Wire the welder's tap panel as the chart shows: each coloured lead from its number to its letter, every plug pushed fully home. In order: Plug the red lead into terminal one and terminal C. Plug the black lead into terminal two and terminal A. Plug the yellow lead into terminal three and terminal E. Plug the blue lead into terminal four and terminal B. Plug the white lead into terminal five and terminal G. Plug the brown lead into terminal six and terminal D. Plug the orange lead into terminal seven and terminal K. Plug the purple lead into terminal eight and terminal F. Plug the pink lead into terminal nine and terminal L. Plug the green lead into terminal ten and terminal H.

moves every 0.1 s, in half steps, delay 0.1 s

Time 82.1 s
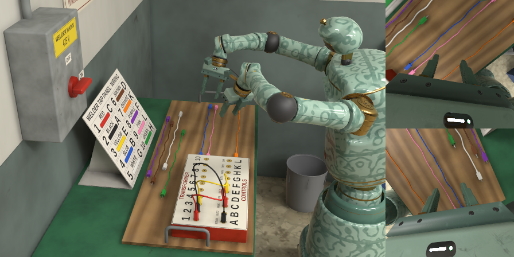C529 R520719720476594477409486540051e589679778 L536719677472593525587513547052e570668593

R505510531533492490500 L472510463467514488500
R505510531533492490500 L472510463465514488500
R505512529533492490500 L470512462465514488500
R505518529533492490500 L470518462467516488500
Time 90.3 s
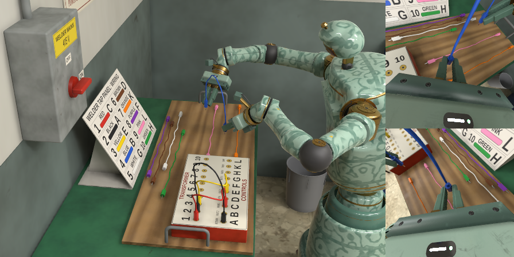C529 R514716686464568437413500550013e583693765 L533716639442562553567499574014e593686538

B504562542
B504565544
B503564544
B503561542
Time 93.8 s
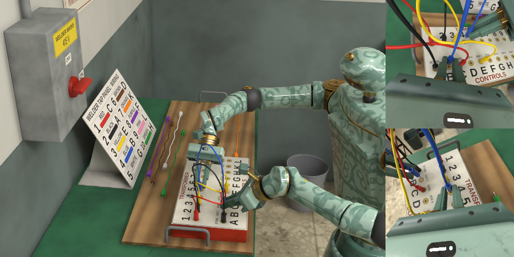C529 R507725566481569430404501527013e555696666 L525723545431562536546499589014e617690475

hold
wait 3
R504504500 L506502503
R508510501 L509508505
R506512503 L508510503
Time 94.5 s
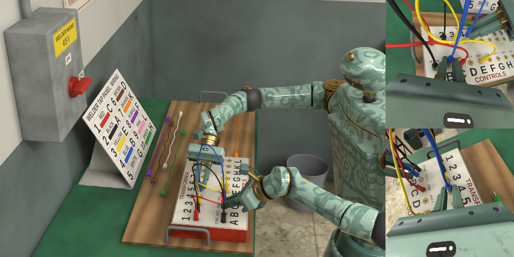C529 R508726566481569430404501527013e555696666 L526724545431562537546499589014e617690475

R502510502 L504508502
R502514500 L502514500
R502518500 L502518500
R502512500 L502514500
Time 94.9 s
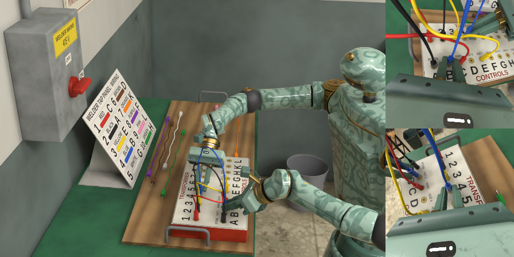C529 R508728566481569430404500527013e555698667 L527726545430562536546499589014e617691475

hold
hold
hold
hold
R502512500 L502512502
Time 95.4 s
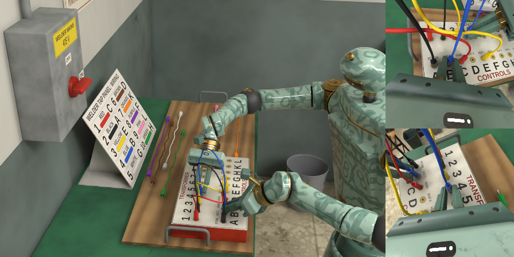C529 R508730566481569430404500527013e555699667 L527727545430562536546499589014e618692475

R502520500 L502522502498502498500
R502530500 L502530502
R502536500 L502536502
L502530502
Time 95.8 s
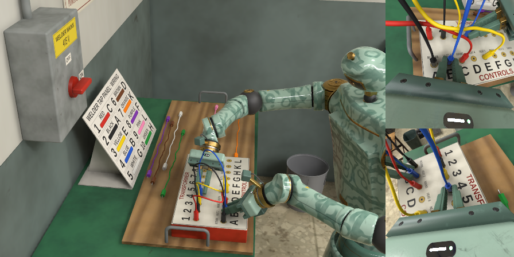C529 R508731566480568429404500527014e555701667 L527729546429561537546500589014e618693475

R502524500 L502526500
R502510500e497488494 L502512500
R502496500 L502498502499500492500
R502494502 L502494502
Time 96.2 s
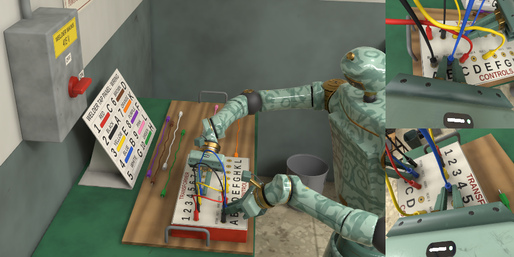C529 R508731566480568429404500527013e555701667 L527729545430561537546500589014e618694475

hold
hold
L504498500
hold
hold
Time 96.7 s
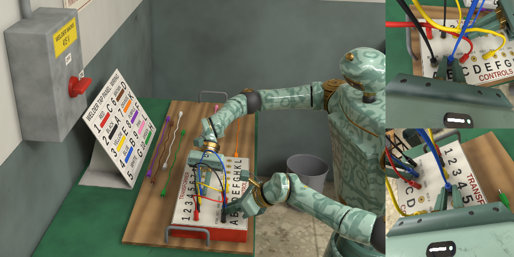C529 R508731566481569431404501527013e555699667 L527729546431563536546499589014e617693475

hold
R502494502500500500500
hold
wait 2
R502494502500500500510 L502498500500500500510
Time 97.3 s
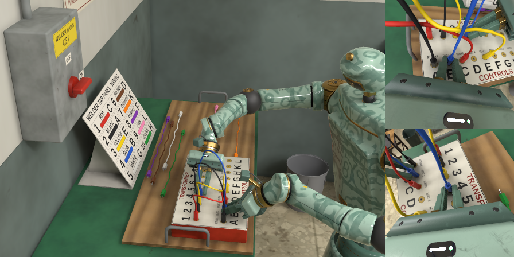C529 R508731566482570431404501527013e555699666 L527729545431562536546499589014e617693475

R502494502500500500508 L502498500500500500508
hold
R505500509 L511496495
R507494525 L523490489
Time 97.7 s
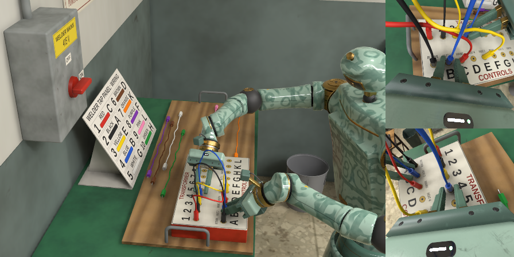C529 R508730567482570431404501527021e555698667 L527729546431562536546499589022e617693475

R513480548 L542476487
R518466571 L556464486
R521452583 L559452493
R519444585 L556442504
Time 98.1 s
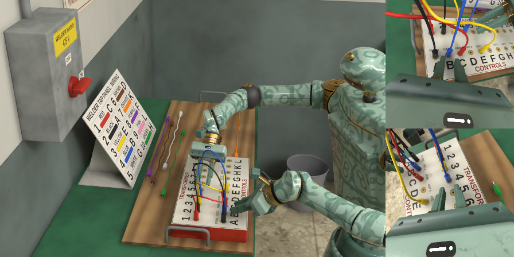C529 R510727576481570431404501527021e556697677 L535725543431562536546499589022e625691471

R515436578 L549434510
R512428568 L541426511
R509418545 L529418507
R505406523 L514406504
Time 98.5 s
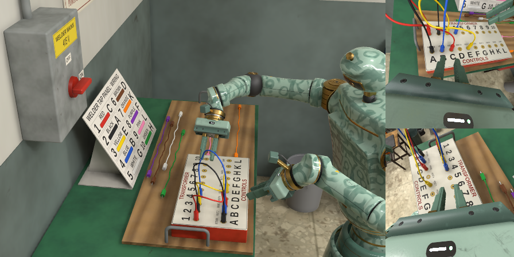C529 R513713593481569431404501527021e560691691 L545711544431562536546499589022e631685469

R503398506e501440492 L504398500
R502394500 L500394502
R500394500 L500396502e491448511
R500398500 L500400500
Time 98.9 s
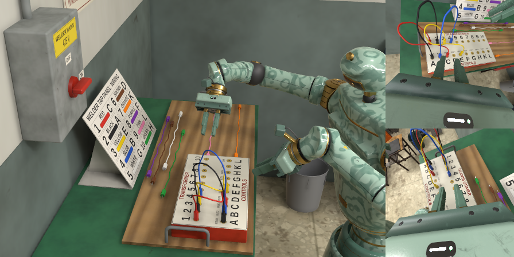C529 R514692595481570431404501527021e561679691 L547690544431563536546499589022e630677470

R502412500 L502414500
R502440500 L502440500502500500500
R500466500 L500466500
L500486500
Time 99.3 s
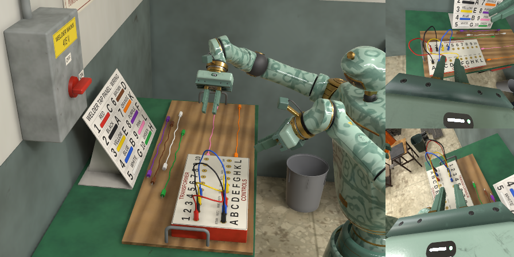C529 R514674596482570431404501527021e561669686 L548673544431563537546499589022e628668473

hold
R500498500
hold
R502498500
B501498499
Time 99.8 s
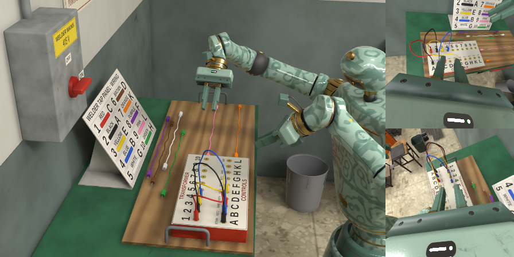C529 R514672595482570431404501527021e561669685 L547671544431562537546499589022e628668473

B503494495
L500498502 B506489489
B509484484
B512478479
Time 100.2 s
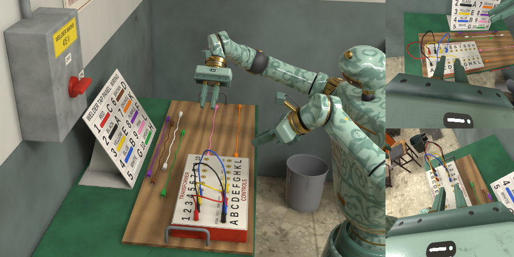C529 R512672600480570431404501528021e561668689 L545671548432562538548499588022e624668476

B515473475
B516470472
B518466469
B519464467
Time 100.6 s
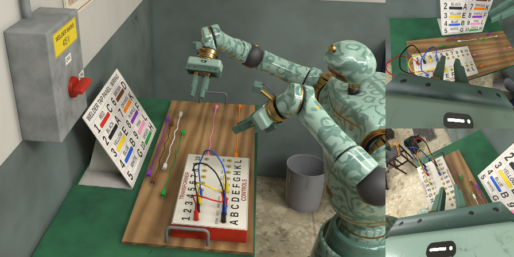C529 R504672622476570433406501535021e559669707 L533671567435562543554499584022e607668490

B520463466
B519463465
B519464466
B519465468
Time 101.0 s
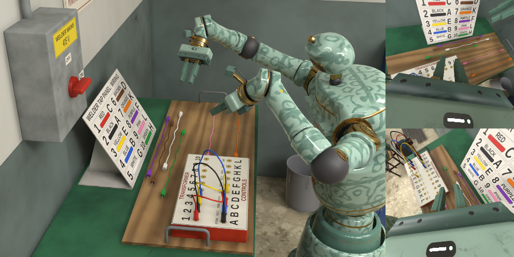C529 R495672653469570435410501544021e559669732 L518671596439562549562499578022e584668511

B517468470
B515471473
B513476478
B511481482
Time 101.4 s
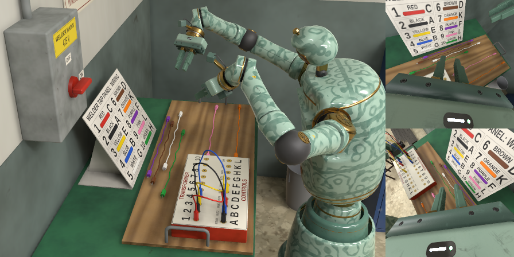C529 R490672681463570438415501552021e561669754 L508671623444563554569499572022e566668532

B508486487
B504492493
hold
hold
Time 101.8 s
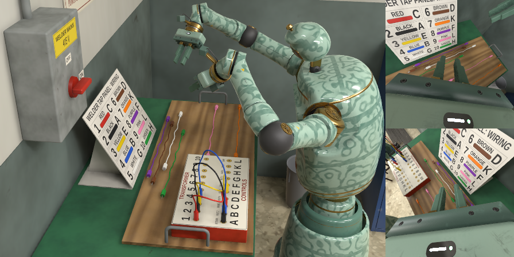C529 R489673694461569440417501556021e562669764 L504671635446563556572499570022e559668542

hold
hold
hold
hold
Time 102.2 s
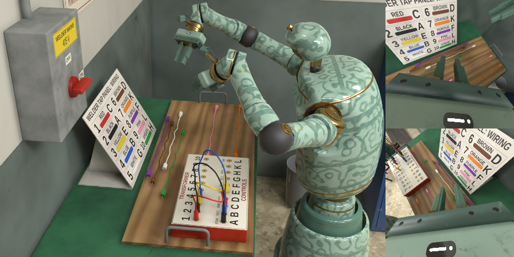C529 R489672694461570440417501556021e562669764 L504671635446562557572499570022e559668542

R502508504506498501530 L498508498496504500530
R501518510512498499500 L494520499488508499500
R502534518523496497500 L488536499480512498500
R503546525530494497500 L482548496472516499500
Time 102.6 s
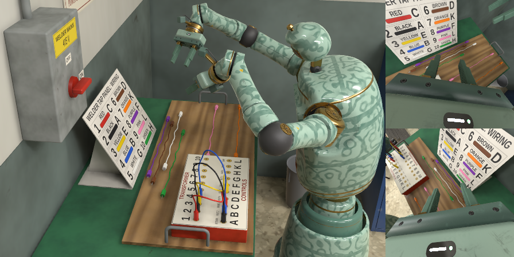C529 R489674695461572443416499555051e562668764 L504673634448565556574501567052e558668543

R503554527535492496500 L481554494468520498500
R503556529535492496500 L479556494466520496500
R503556529537492496500 L479558494466520496500
R503556529537492496500 L480558496466520498500
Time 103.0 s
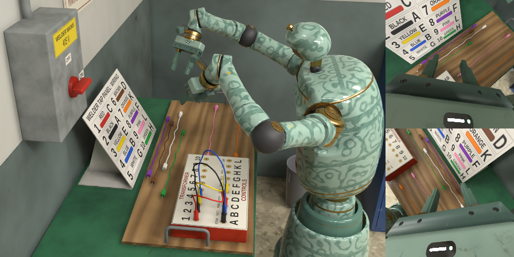C529 R489685700466585459413489549051e561668762 L499684633456577546582514555052e553669547

R501554528537492496500 L480556496468520498500
R501554528537492496500 L478556496468520496500
R503554527537492496500 L478554496466520496500
R503554529535492496500 L480556496466520498500
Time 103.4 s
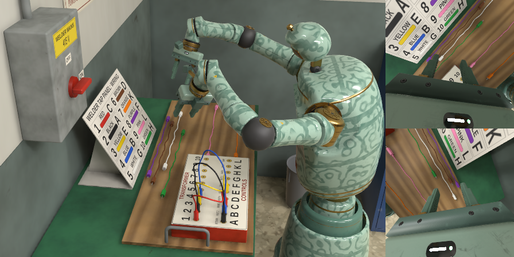C529 R489698707470594482410479539051e559668760 L494697632465588532590523537052e547670553

R503552529533494494500 L480554496466518496500
R503550525533494492500 L480550496466516494500
R503546525532494488500 L482548496465512490500
R501546524530496483500 L484546496463510488500
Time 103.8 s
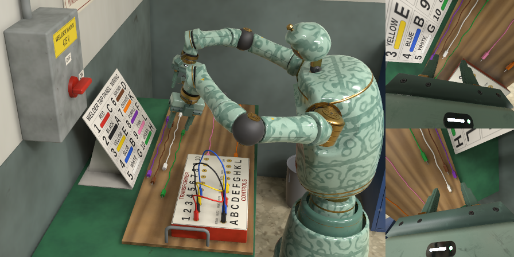C529 R490709712475597505407475528051e557670757 L490709631471595514595526517052e541671562

R501544522530498481500 L484544496463510488500
R504544521530498481500 L484544496465510488500
R504544521528496481500 L482544496465508488500
R503546523528496481500 L482544496463508488500
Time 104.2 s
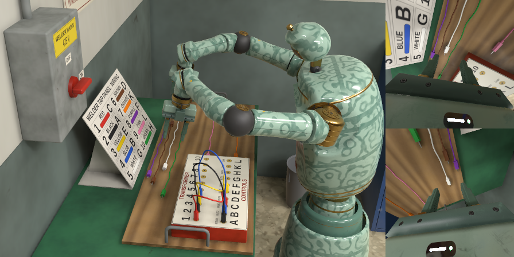C529 R490719717488596526404482521051e552671749 L486719630481598490598519503052e536671575

R501544522530496483500 L482544496463510488500
R501542522530496483500 L484544496465510488500
R502542520528496483500 L484544498465508488500
R502540518526498483500 L484542498467508490500
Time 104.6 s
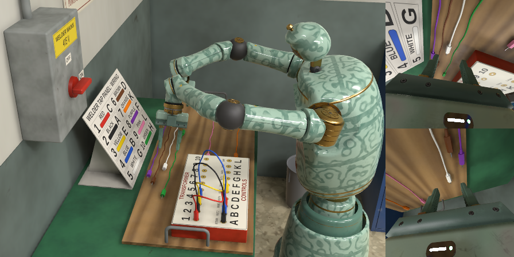C529 R490730723501588548401493514051e548677737 L481730629490592462599507492052e531676595

R502530514519498488500 L488530499475506493500
R503516508513498493500 L494516497484504496500
R502506504 L500506500
R502502500502500498500 L500502500498502500500
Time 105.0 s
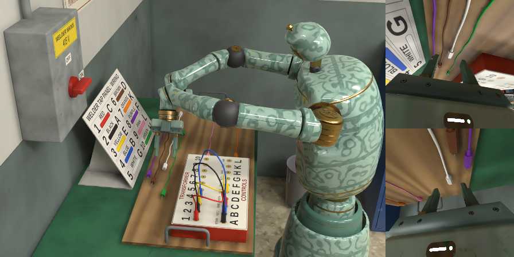C529 R490736726507581559401500513051e546680733 L479736629493585449599500488052e530680603

hold
R502500500
hold
hold
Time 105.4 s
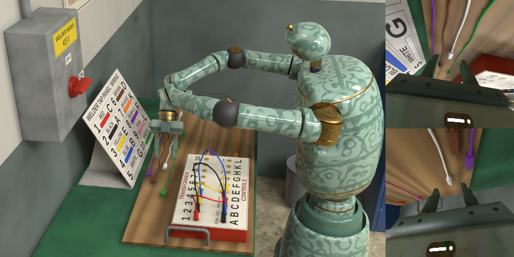C529 R490737726508580559401500513051e546681732 L479736629493585448599500487052e530680604

hold
hold
L502500500
L502500502
R502500502
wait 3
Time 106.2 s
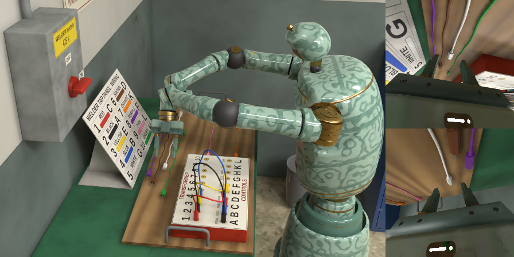C529 R490737726508580559401500513051e546681732 L479736630493585448599500487052e530680604

R501504506508500499470 L501504490490500501465
R503512512516500498500 L500512482482498502500
R502522514520500498500 L500522482482498502500
R500524514516500500500 L502526484486500502500
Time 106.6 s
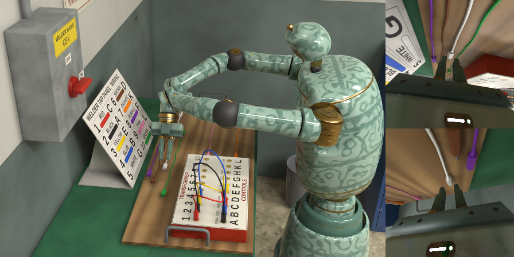C529 R491739728509575565401500513021e546682731 L478738627493580441599500488017e530681606

R501520510510498499500 L501520488490500503500
R504514504 L501514494
hold
hold
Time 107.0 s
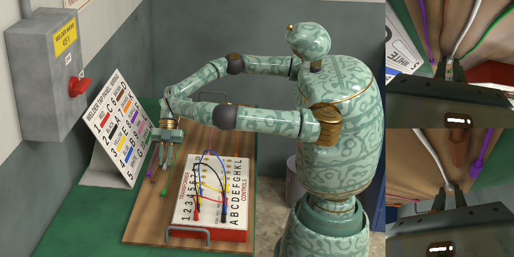C529 R491743730509571570401500512021e545686729 L478743625492577436599500488017e530685607

hold
L502498500
R500500500500500500478 L502498500500500500483
hold
hold
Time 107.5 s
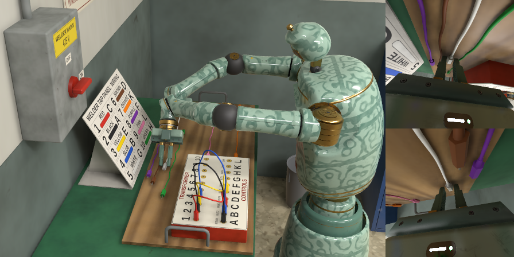C529 R490743730509571570401500512014e545686729 L478743625492577436599500488014e530685607

hold
R502498498
R502492496496500502500 L502492502504500498500
R501484494490500503500 L501484506512500499500
R499472490479502504500 L505472513522500499500
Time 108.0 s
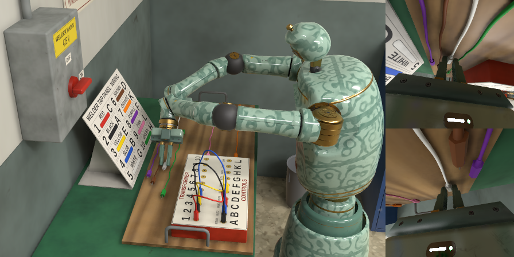C529 R490742729508572569401500512014e545686729 L478742626493578438599500488014e530684607

R500462484469502505500 L508464517530498499500
R500460480465504506500 L513460524534492502500
R499460476467506508500 L521462529534488504500
R499462476467508510500 L526462533535486508500
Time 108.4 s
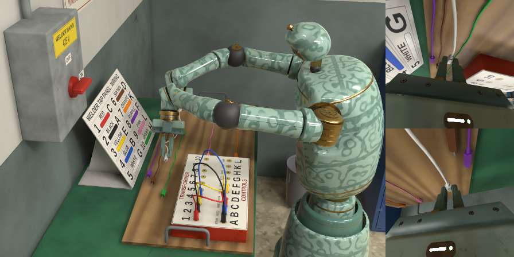C529 R490735726506586551401499514014e547680736 L480735630493590456600503491014e530679599

R499464474466508512500 L530464536535484510500
R499466474468510512500 L530466536533482510500
R499468474468510512500 L530466536533482510500
R499468474468510512500 L530468536533482510500
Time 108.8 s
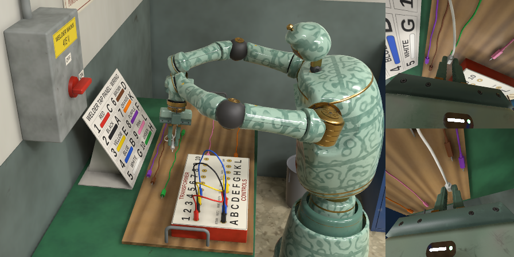C529 R490727720501596529403494522014e549676743 L486727637490597479599511505014e532673590

R499468474466510512500 L530466536535482510500e513482455
R499468474467508510500 L532468538535482510500
R499472472469508511500 L532470538533482510500
R499478470468510512500 L532478540533482510500
